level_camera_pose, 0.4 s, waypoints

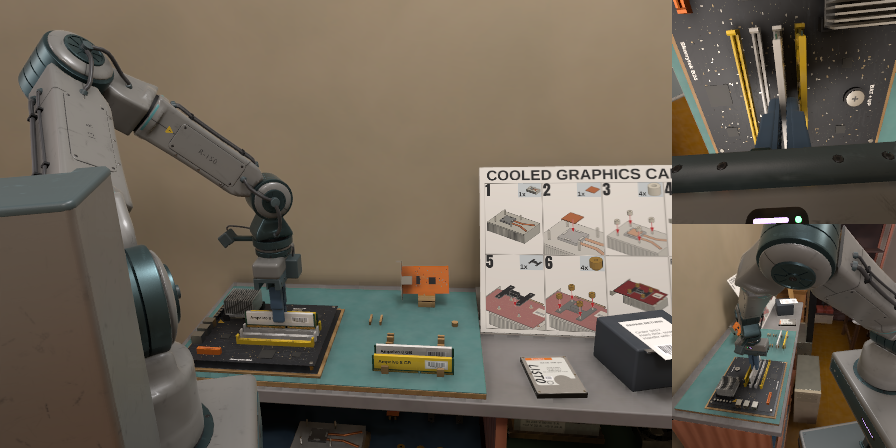R -130 478 940, 0 100 0, 18 0 98, 5. Base. Camera 547, -2 31 95, 100 6 0
R468619485500600500518500598005 B500500500

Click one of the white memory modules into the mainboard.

R468623485500600500518500598000
